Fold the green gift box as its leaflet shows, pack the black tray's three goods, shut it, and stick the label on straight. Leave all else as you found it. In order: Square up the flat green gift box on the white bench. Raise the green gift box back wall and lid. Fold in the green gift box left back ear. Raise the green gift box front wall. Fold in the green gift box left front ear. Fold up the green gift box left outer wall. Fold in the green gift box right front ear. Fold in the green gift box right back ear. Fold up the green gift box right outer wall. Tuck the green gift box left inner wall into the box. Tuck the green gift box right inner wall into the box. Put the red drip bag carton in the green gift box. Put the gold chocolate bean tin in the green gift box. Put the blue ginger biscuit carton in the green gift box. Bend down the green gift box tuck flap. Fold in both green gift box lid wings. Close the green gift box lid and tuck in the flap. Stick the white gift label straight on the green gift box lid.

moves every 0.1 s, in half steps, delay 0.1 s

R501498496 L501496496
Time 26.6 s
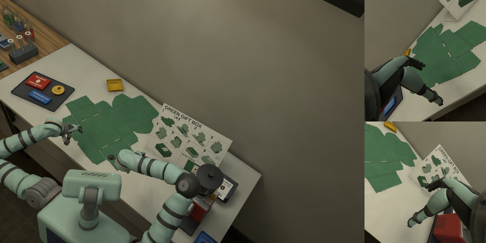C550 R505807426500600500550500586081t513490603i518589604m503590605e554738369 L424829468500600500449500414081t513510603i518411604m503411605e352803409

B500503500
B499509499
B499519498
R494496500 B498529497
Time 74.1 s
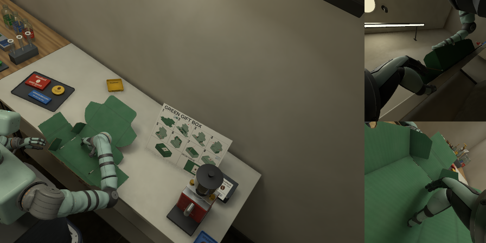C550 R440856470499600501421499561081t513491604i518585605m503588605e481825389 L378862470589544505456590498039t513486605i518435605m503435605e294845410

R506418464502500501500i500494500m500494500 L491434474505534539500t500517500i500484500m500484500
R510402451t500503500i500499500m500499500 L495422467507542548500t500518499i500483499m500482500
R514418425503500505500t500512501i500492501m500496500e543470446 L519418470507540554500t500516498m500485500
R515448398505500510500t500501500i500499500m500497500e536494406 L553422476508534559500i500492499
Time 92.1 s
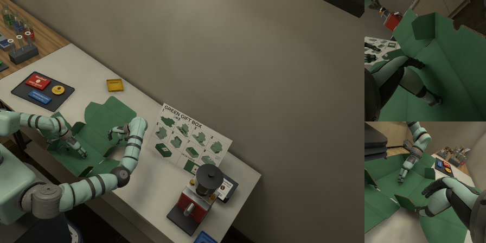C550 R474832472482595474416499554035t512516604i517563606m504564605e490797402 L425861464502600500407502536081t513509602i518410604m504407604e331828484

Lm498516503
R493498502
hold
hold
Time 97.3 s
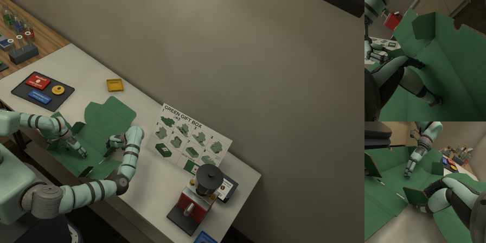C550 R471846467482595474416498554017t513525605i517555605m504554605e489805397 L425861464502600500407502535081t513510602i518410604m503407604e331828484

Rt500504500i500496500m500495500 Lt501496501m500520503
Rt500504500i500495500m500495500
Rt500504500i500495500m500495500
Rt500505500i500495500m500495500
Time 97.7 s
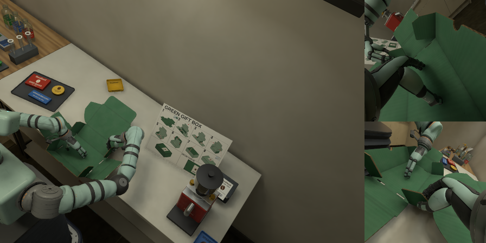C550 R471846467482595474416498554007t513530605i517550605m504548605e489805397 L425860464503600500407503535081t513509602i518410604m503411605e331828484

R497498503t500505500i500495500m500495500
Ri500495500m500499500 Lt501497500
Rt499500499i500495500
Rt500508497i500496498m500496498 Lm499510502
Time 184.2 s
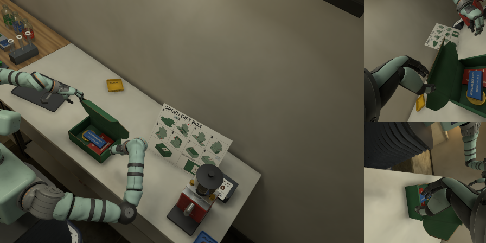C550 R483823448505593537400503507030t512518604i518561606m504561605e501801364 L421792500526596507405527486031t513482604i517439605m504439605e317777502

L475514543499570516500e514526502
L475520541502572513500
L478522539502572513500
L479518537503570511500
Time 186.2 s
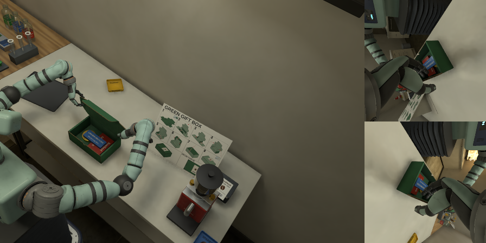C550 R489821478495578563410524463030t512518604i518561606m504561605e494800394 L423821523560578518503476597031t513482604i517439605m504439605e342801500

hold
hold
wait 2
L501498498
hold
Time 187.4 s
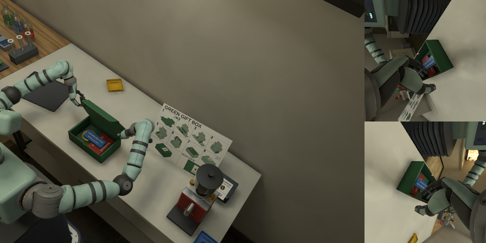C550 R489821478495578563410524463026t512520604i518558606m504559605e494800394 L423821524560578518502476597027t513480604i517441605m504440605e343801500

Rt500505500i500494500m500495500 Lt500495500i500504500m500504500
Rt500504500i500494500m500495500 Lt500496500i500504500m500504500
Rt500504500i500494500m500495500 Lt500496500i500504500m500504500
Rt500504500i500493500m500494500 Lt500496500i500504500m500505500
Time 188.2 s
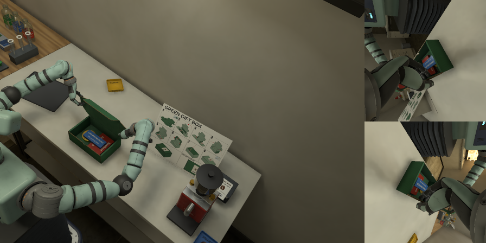C550 R489821478495578563410524463009t513526604i518545606m504551606e494800394 L423821524560578518502476597011t513471605i517450605m504446605e343801500

Rt502519494i499491495m500493497 Li500505500
Rt502517494i499490495 Li500505500
Rt501513495m500492496 Li500505500
Rt501511496i500491496m500493497 Lt500496499i500502499m500501499
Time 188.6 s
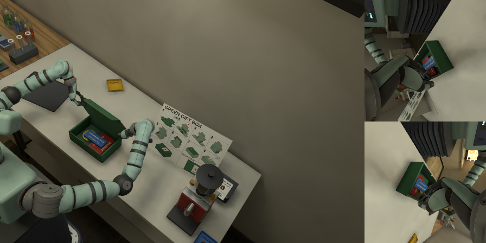C550 R489821478495578563410524463002t513532603i517544604m504549605e494800394 L423821523560578518502476597012t513474605i517455606m504445605e342801500

Rt502513495i500490496 Lt501489497i500505497m500503499
Rt502513495 Lt501488497i500505497m500504499
R496496493t502514495m500492497 L496496493t501491497i500506497
R491496487502504499500 L491496487501500498500t500495498i499508497
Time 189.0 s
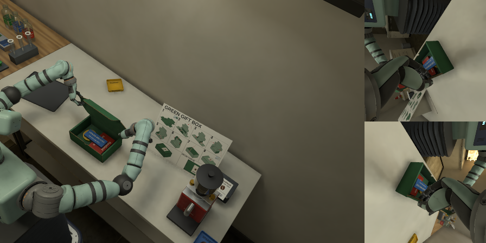C550 R489821477495578563410524463001t513531603i518542604m503549605e494800393 L423821523560578518502476597004t513468603i518455605m504448604e342801500

R488496484 L489498482503498497500t500494498i499509497m500502499
R488496484502504501500t502516494m501492496 L489498482t500498500i499506498m499500500
R491498489 L491498487501498498500t501496499
hold
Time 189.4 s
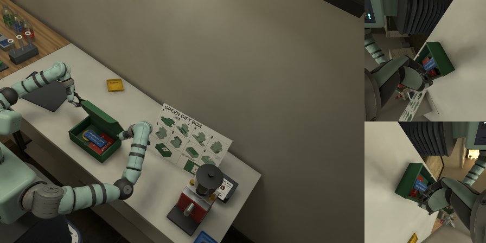C550 R487821475497577564409525466001t512532603i518542604m504548605e495802390 L421821520562576520501475597004t513470604i517457605m503449604e338803499

R499498498 Lt501494498
Lm501501500
hold
Lt501495499
hold
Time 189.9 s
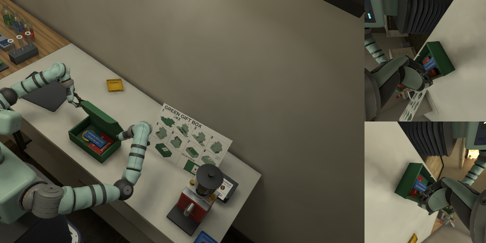C550 R487821474497577564409525466001t513532603i518542604m504548605e495802390 L421821520562576520500475597004t513469604i517456605m504450604e338804499

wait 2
R500494500
hold
R499496498
hold
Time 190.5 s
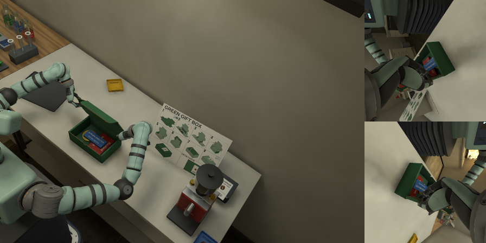C550 R487821475497577564409525466001t513532603i518542604m504548605e495802390 L421821520562576520501475597004t513469604i517456605m504450604e338804499

hold
R490498491504504499500t503518492i498489495m500490495 L495500488502498499500t501491498i500507498m500501500
R480500482507508498500t504522490i498487494m500489494 L490500476503494497500t501491497
R471500479508516500500i498486494 L491500468500484492500t501490497m500502500
R466500482509526505500 L492502462497474489500t501487495i499508496m500502499
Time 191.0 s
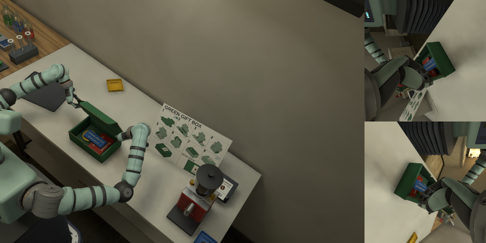C550 R485821472500575566408526470000t513532603i517542604m503546605e495806384 L420821517562575523496473596002t513469604i517458605m504451604e334807498

R463502485512536510500t503523489m501492496 L497504460496464486500t501484494i499509496m500503499
R459502490513546512500e480556461 L504504459494454486500t501481492i499511495
R458504494514552515500i499486492m501496498e473562465 L510504459491446483500t502479491i500513494m500503499e478560462
R457502498516558517500e469562470 L514504458490442478500t502478489i500515492e486566456
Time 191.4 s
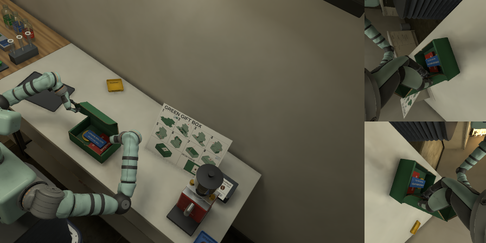C550 R478822470516570570402521501000t514532603i517542605m504542603e492817375 L420822510560570539465479591000t513468604i515458605m504454603e326818492

R458502502518560518500e463560479 L518502461490440476500t503477489i502516491m500503498e495564455
R460502507518560518500e455560491 L520500466490442478500t503477489i500518491m500503499e508560452
R465500513516554517500 L521500473489446480500
R471498514512546516500 L523498480489452482500t502477489
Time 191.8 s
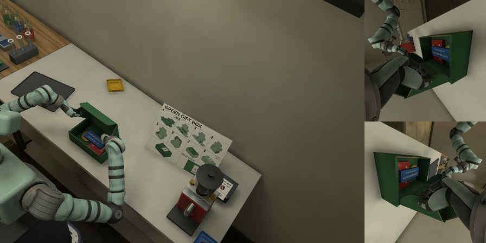C550 R470823471538565566411506545000t514532603i519542605m504543603e483829372 L423823503549565558427494568000t513467603i517457605m504455602e327831482

R477496514511538514500 L522496483490462485500
R482498511508530509500t501522490i497484492m500497499 L518496489493470489500
R487498509505520506500 L511498493496478493500
R493498504503512503500 L506498493499488496500
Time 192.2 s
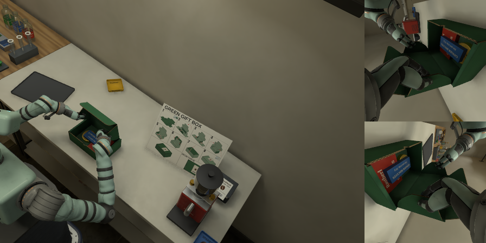C550 R467823474549565559426495567000t514533603i518543605m504543604e476835376 L427823501538565566412505546000t513467603i518458605m504455603e333836476

hold
R496498501
hold
hold
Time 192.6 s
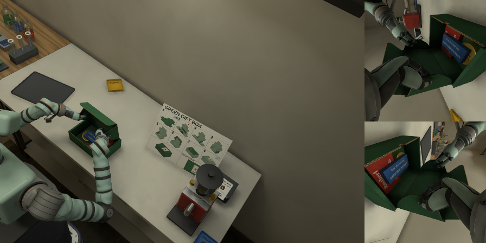C550 R466823474550565557429494570000t514534603i518543605m504544604e475836376 L428823500537564567410507543000t513467603i518458605m504455603e333837475

R494504492505500497500t500519491i498485493 L496504493505500497500t502479490i498516492
R492512485511498493500t500517492i498486493m500497498 L494510486510500495500t501481492i498514494
R489518480514494487500t499515494m500498499 L489518480517504491500t501483493i498513494m500501499
R487524480516488480500t499514494i498487494e482524449 L487522480526512491500t501484494
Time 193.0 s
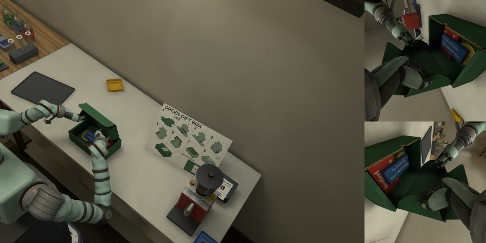C550 R465824472552560561428493569000t514533603i519543605m504543604e473839371 L427825499539560570410507544000t513467604i519457606m504455603e330840471

R488528478515474471500t499514494i497489495m500499499e504508438 L483528478532526497500t500485494
R490532476509462463500 L483532480539536503500i495511495m500499501
R496532478506460458500m500501500 L483532487539540509500e434468524
R502528480503462461500t498513495m500499500 L484528491536538513500i495510495
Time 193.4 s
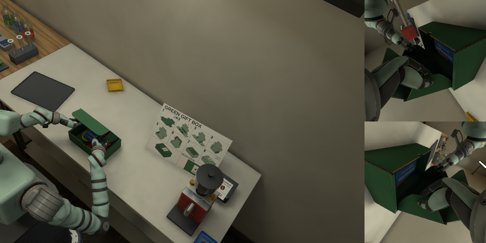C550 R463830468549541577414505552000t514532603i519544605m504543603e477837357 L424831495555540573422495562000t515469604i520458605m504456603e316838472

R505522483499470468500 L485522495530530511500t499484494m500499500
R508514488498480479500 L488514499521522508500
R506506493499490489500 L494506500509512505500t499486495
R501500498499496496500t497512496
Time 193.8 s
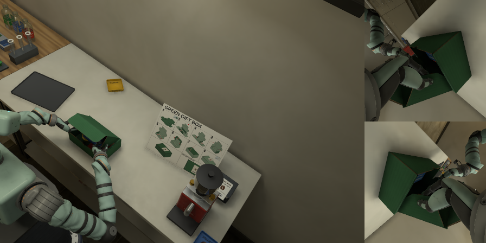C550 R464834465541531586409523535000t515532603i518544605m504542603e485830352 L421835494567531568436476573000t514467604i516456606m504455603e309831477

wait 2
R500498500 Lt499490496i500510496
Lt500497499i500503499
Lt500501500i500499500
Lt500501500i500499500m500498500
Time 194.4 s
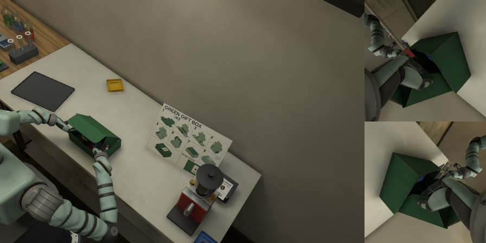C550 R464835465540531586409524534000t514532604i518544605m504542603e485829352 L421835494567531567437476574001t514469604i516455606m504454603e309831477

Lt500502500i500498500m500497500
Lt500502500i500498500m500496500
Lt500505500i500493500m500494501
Lt499512500i500486500m500488502
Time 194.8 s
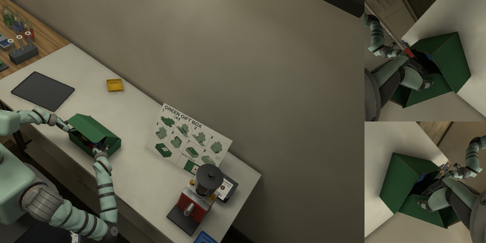C550 R464835465540531586409524534000t514532604i518544605m504542603e485829352 L422835494567531567437476574009t515472604i516452606m504450603e309831477

Rt497512495 Lt498519499i501482499m500483502
Lt498525498i501481499m500482501
Rt497512495 Lt499515500i501486500m500486501
Lt500506500m500493500
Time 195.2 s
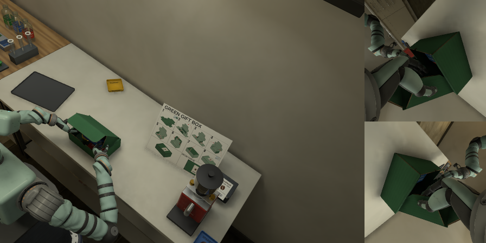C550 R464835465540531586409524534000t514532603i518544605m504542603e485829352 L422835494567531567437476574051t513495604i517431605m504431605e309831477

Lt500499501
Le492468527
Lt500499500e487434552
Lt500499500e489422559
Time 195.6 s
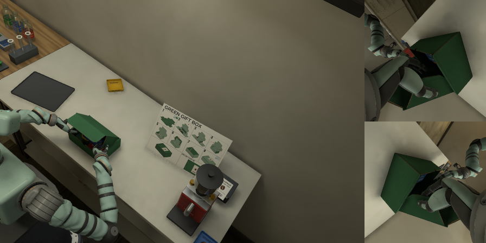C550 R464835465540531586409524534000t514532603i518544605m504542603e485829352 L422835494567531568437476574054t513494605i517428606m504428605e307824482

Le495422553
Le501424546
L495496496e501442532
L492496491e497474512
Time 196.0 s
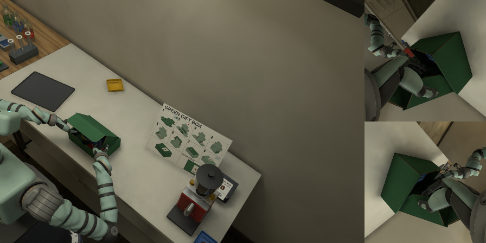C550 R464835465540531586409524534000t513532603i518544605m504542603e485830352 L421835494567531568437476574053t513494604i517428606m504428605e306810492

L486494483e492496498
Rt496511496m500499499 L481492473e486504492
L474494467
L471494464
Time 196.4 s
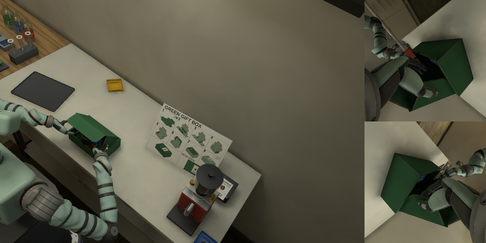C550 R464835465540531586409524534000t513532603i518544605m504542603e485829352 L417834489567531567437476574053t513494605i517428606m504428605e303810490

L459490482496494499500
L440482512487482496500
L434470539473470492500
L444458554462456487500
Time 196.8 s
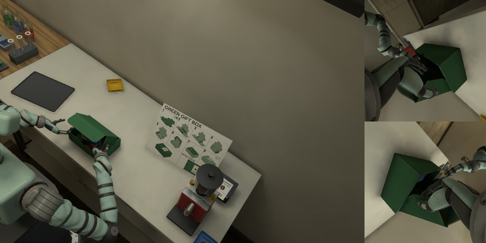C550 R464835465540531586409524534000t513532604i518544605m504542603e485829352 L406831491559537572427486567053t513494605i517428606m504428605e292807485

L469446547456448485500
L498432527452446486500
L517426511452444486500
L524426503452444486500
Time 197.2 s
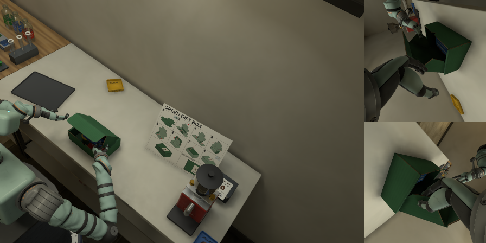C550 R464835465540531586409524534000t513532604i518544605m504542603e485829352 L402820498537556574408510538053t513494605i517428606m504428605e292809484

L528432496453444484500
L535444487455444485500
L541458481454444486500
L547472474452444486500
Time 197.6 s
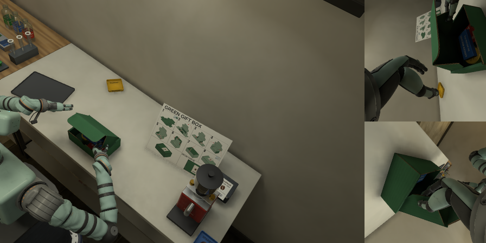C550 R464835465540531586409524534000t513532604i518544605m504542603e485829352 L410807496514581557405527485053t513494605i517428606m504428605e324815493

L550478471454444486500
L551480469454444486500e614462511
L554482466454446486500e581406530
Rm500498499 L557484463453446484500e555360539
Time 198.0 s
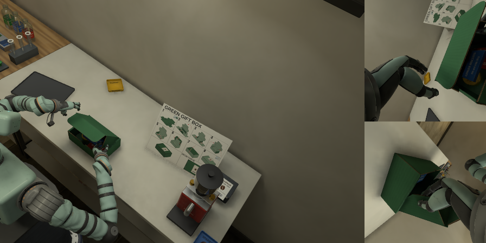C550 R464835465540531586409524534000t513532604i518544605m504542603e485830352 L420804489505594533420524444053t513494605i517428606m504428605e345811495

L561492457460452486500e556364523
L572506448473470492500e573420492
L572520446485486495500e576480475
L561528455495494496500e563514471
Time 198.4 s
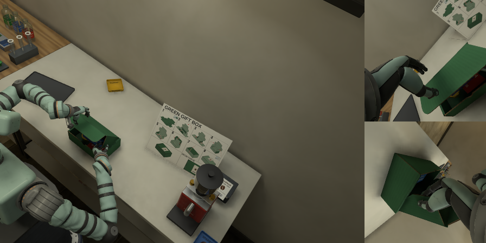C550 R464835465540531586409524534000t513532604i518544605m504542603e485830352 L437806477505599510442512419053t513494605i517428606m504428605e364785497

L544532471
L527532487
L511524497
hold
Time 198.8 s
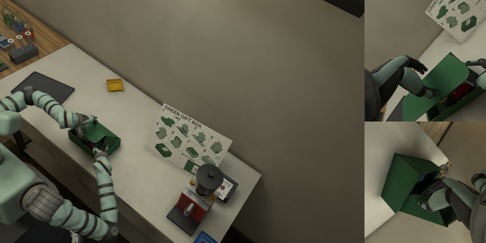C550 R464835465540531586409524534000t513532604i518544605m504542603e485830352 L444812473506599510443512418053t513494604i517428606m504428605e370790493

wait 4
L496498499
Lt500499500
hold
hold
Rt498505498i499494498m500499499
Rt500501500i500499500m500499500
Rt500499500i500501500m500501500
Rt500498500i500501500m500502500
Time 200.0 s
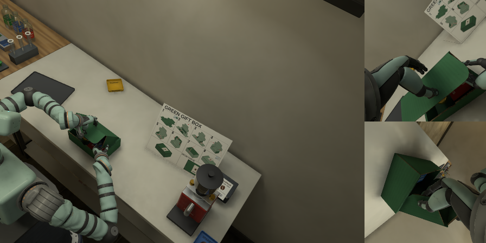C550 R464835465540531586409524534001t513531604i518546606m504543603e485830352 L444813473507599510443512419053t513493604i517428606m504428605e370790493

Rt499498500i500502500m500503500
Rt500497500i500502499m500503500
Rt500491500i500512499m500510501
Rt500485500i500516499m500515501
Rt500481501i500519500m500520502
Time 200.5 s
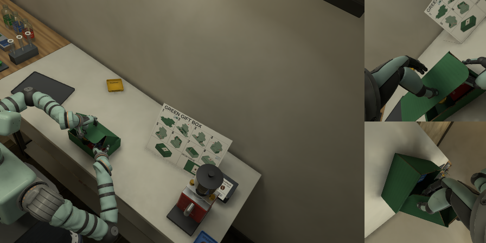C550 R464835465540531586409524534018t513523604i518555605m504553604e485829352 L444813473506599510443512419053t513493604i517428606m504428605e370790493

Rt500480501i500518500m500518502
Rt500480500i500518500m500520501
Rt500483500i500516500m500518500
Rt500490500
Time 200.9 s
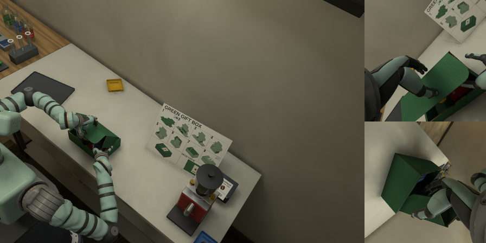C550 R464835465540531586409524534065t513499605i518578606m504577606e485829352 L444813473506599510443512419053t513493604i517428606m504428605e370790493

hold
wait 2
R497496497
R494496492
R486494483
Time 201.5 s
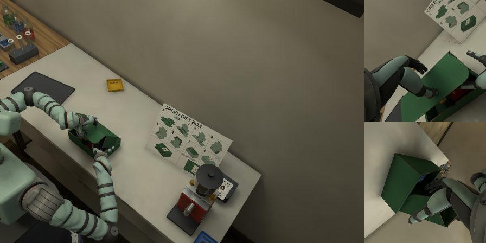C550 R464835465540531586409524534075t513495605i518583605m504583605e485829352 L444813473506599510443512419053t513493604i517428606m504428605e370790493

R479492473
R477494466
R476494462e486508471
R496490457496502505500
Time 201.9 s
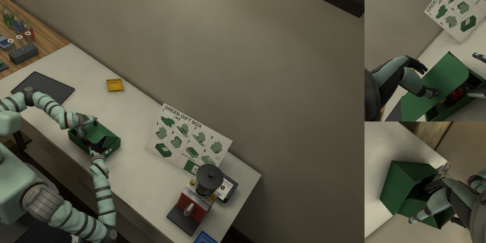C550 R460834458540531586409524534075t513495605i518583605m504583605e483831346 L444813473506599510443512419053t513493604i517428606m504428605e370790493

R532486449488508513500
R565488457476516524500 Lt500501500
R589486480465524535500e553426497 L498498499
R592488514457530541500
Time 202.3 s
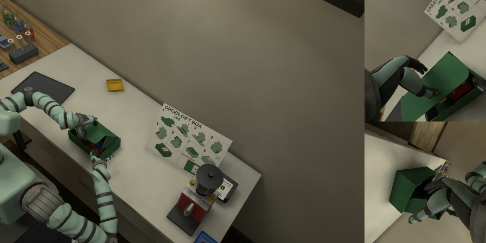C550 R470832449542548577409516539075t513495605i518583605m504583605e491818339 L444813473507599510443512419052t513493604i517428606m504428605e370791493

R573492549455534545500
R559498569455534547500
R555500577453532547500
R555500577453532547500 Lt500499500
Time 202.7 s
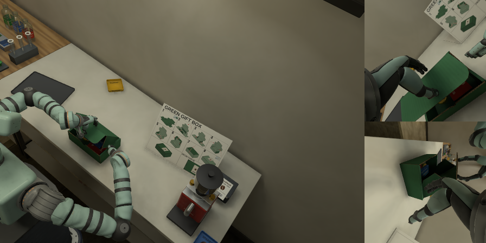C550 R486833459533583545418502557075t513495605i518583605m504583605e499808361 L444813473506599510443512419054t513494604i517428606m504428605e370791493

R555502575453534547500
R538512578458530544500
R505528583466526536500
R472542575477518522500
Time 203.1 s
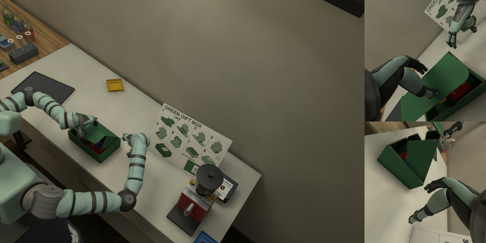C550 R496836475507599508434498575075t513495605i518583605m504583605e496801388 L445813473506599510443512419053t513494604i517428606m504428605e370790493

R444548556489508509500 Lt500499500
R432546538
R438538528 Lt499498500
R451526511
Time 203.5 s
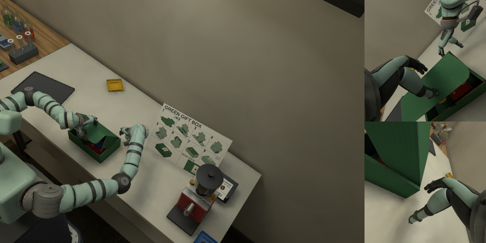C550 R484846486499600499438500579075t513495605i518583605m504583605e489804398 L444813474507599510443512419053t513494604i517428606m504428605e370790493

R465512492
R480502484
hold
hold
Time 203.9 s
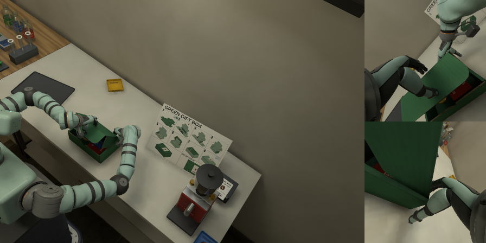C550 R479849486500600500438500579075t513495605i518583605m504583605e489806396 L444813473507599510443512419052t512493604i517428606m504428605e370790493

hold
hold
L490510497521502485500
L484524497540502470500
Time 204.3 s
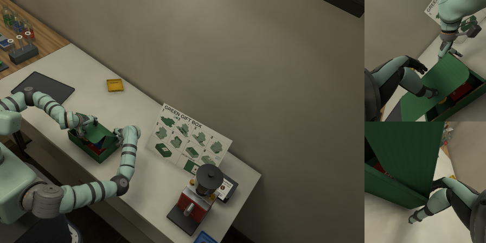C550 R478849486500600500438500579075t513495605i518583605m504583605e489807396 L444813474508599512443514419052t512493604i517428606m504428605e370790493

L487530496538502471500
L492532498527500481500t500501500
L501534504511500493500
L505536510498500501500
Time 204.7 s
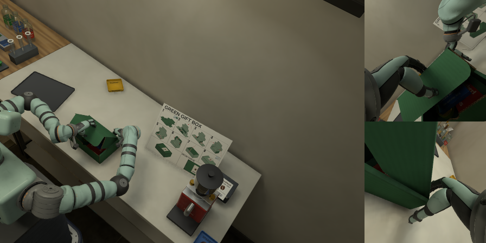C550 R478849485500600500438500579075t513495605i517583605m504583605e489807396 L443820474524591534447542426053t513494604i517428606m504428605e366799493

L507536512489500507500
Ri501500500 L505534512486500511500
L503532509486500511500t500498500
L504528507489500507500
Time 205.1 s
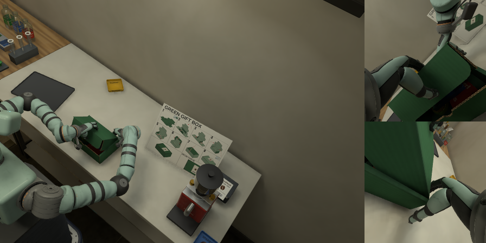C550 R478849485500600500438500579075t513495605i518583605m504583605e489807396 L445828476518595526445531423056t513496604i517427606m504428605e365800493

L501524502496500501500t500493501i500502500m500502500
L497522497503500497500t500489500i500504500
L492520493506500495500e496508499
L490520491
